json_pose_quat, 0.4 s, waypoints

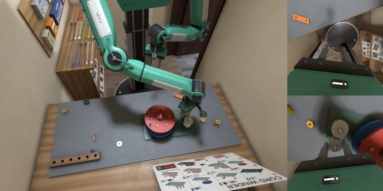R 546 125 88, 0 0 -100, 30 -95 0, 45. L 245 29 182, 0 0 -100, -55 -83 0, 44. Base. Camera 878 -198 851, -54 14 -83, 24 97 0
{"right": {"position": [0.546, 0.125, 0.088], "rotation": [0.000, -0.989, -0.150, 0.002], "gripper": 0.045}, "left": {"position": [0.245, 0.029, 0.182], "rotation": [0.000, -0.957, 0.289, -0.002], "gripper": 0.044}, "base": [0.000, 0.000, 0.000]}

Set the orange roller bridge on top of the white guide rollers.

{"right": {"position": [0.546, 0.126, 0.085], "gripper": 0.055}}
